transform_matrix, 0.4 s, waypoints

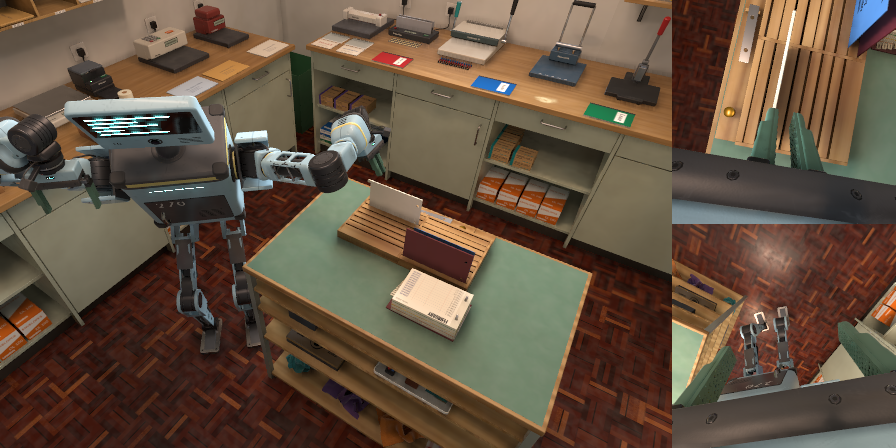R 381 -202 434, 0 0 -100, 0 -100 0, 110. L 88 681 225, 29 39 -87, 74 -67 -5, 14. Base. Camera 1314 334 1166, -72 11 -69, 15 99 0
right matrix: 1.000 0.000 -0.001 0.381 0.000 -1.000 0.001 -0.202 -0.001 -0.001 -1.000 0.434; gripper: 0.110
left matrix: 0.600 0.744 0.294 0.088 0.634 -0.667 0.391 0.681 0.487 -0.049 -0.872 0.225; gripper: 0.014
base: 0.000 0.000 0.000

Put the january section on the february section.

right matrix: 1.000 0.000 0.001 0.381 0.000 -1.000 0.002 -0.202 0.001 -0.002 -1.000 0.434
left matrix: 0.581 0.745 0.328 0.072 0.648 -0.668 0.367 0.684 0.493 -0.001 -0.870 0.209
base: -0.001 0.000 0.000
